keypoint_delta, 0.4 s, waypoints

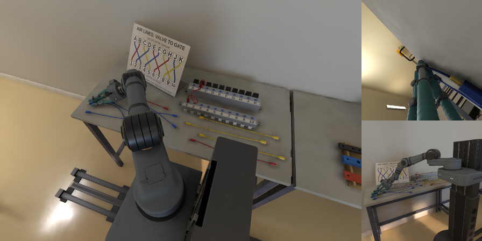R -514 780 681, -92 38 -10, 38 92 4, 17. Base. Camera 800, 0 82 57, 100 0 0

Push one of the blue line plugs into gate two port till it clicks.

R503460500507516499495484498
